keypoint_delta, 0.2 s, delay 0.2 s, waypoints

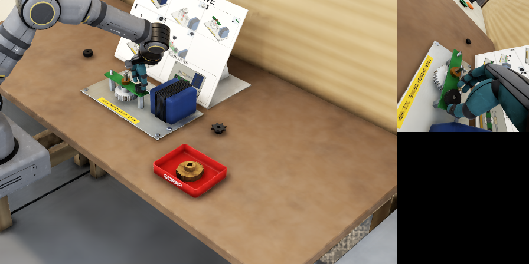R -139 969 1579, 1 100 0, -41 0 91, 35, tips 13 15 105, 20 63 106, 5 63 105. Base. Camera 1058, 1 58 81, 100 -2 0

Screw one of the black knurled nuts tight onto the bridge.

R499508497521500548475500456t500505500i500494500m500496500 B500501500
